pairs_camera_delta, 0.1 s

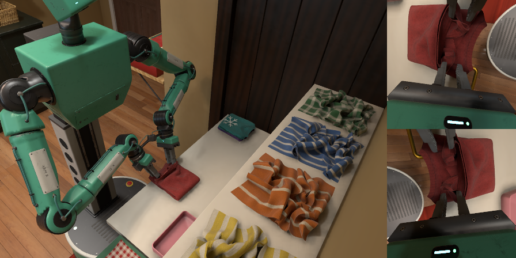R -173 202 1270, 48 70 53, 71 4 -70, 22. L -104 151 1338, 16 96 22, -71 -4 70, 22. Base. Camera 1812, 3 -75 -66

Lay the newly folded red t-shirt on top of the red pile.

R: position x=-3 y=-3 z=+1 rotation rx=-0.2 ry=+0.1 rz=-0.2 | L: position x=-4 y=-3 z=+1 rotation rx=-0.2 ry=+0.1 rz=-0.2 | base forward=-36 left=+0 turn_left=+0.0
